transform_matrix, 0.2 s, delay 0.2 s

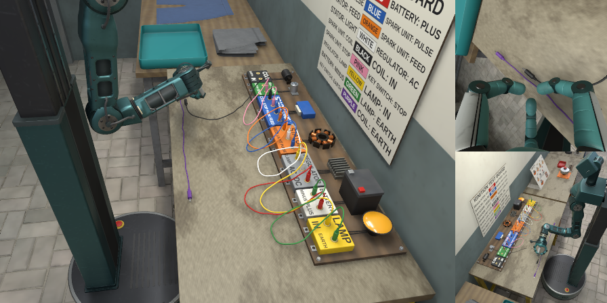R 264 247 67, -1 54 -84, 4 -84 -54, 23, tips 0 -20 136, 17 10 137, -17 10 136. Base. Camera 233 -894 755, 13 75 -65, 99 -14 3
matrix: 0.999 0.041 -0.008 0.264 0.038 -0.842 0.538 0.247 0.015 -0.538 -0.843 0.067; gripper: 0.023; thumb: 0.000 -0.020 0.136; index: 0.017 0.010 0.137; middle: -0.017 0.010 0.136
base: 0.000 0.000 0.000

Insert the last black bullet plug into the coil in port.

matrix: 1.000 0.012 -0.013 0.261 0.017 -0.830 0.557 0.251 -0.004 -0.557 -0.831 0.047; gripper: 0.022; thumb: 0.000 -0.020 0.137; middle: -0.018 0.010 0.137
